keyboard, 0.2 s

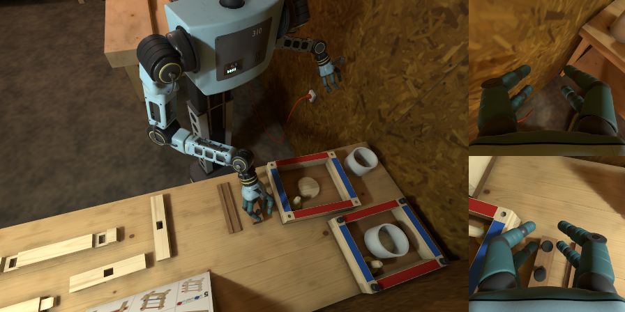R 129 785 217, 35 73 -58, -86 1 -51, 32, tips 18 -24 131, 19 24 131, -19 24 131, -19 -24 131. L 554 756 883, 63 71 -32, -45 -1 -89, 48, tips 19 32 131, 19 -32 131, -19 -32 131, -19 32 131. Base. Camera 906, 3 86 50, 100 -4 0

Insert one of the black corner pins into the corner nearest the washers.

R> f6 x8 thumb 0 4 1 index 0 -6 1 middle 0 -6 1 ring 0 4 1
